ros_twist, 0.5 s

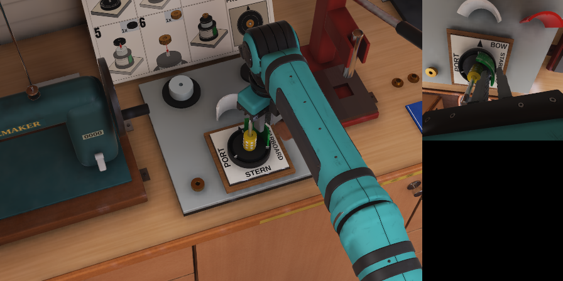R 739 98 104, 0 0 -100, 51 -86 0, 15. Camera -4 323 1222, 54 -8 -84, -17 -99 -1

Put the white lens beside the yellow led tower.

twist: {linear: {x: 0.103, y: 0.049, z: 0.044}, angular: {x: 0.00, y: 0.00, z: 1.25}}
gripper: {position: 0.015}
